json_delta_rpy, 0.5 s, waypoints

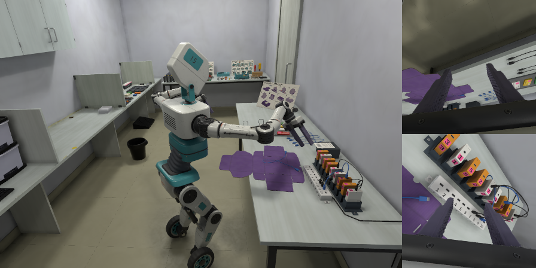R 572 -494 213, 28 -54 -79, -8 -84 54, 62. L 427 330 212, 33 -47 -82, 82 58 0, 70. Base. Camera -564 -1269 860, 45 80 -40, 86 -51 -6

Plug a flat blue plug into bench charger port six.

{"right": {"position": {"x": -4.8, "y": 44.1, "z": -90.7}, "rotation": {"roll": 15.3, "pitch": -21.4, "yaw": -42.4}}, "left": {"position": {"x": 0.0, "y": 0.1, "z": 0.0}}, "base": {"forward": -0.2, "left": -0.1, "turn_left": 0.0}}
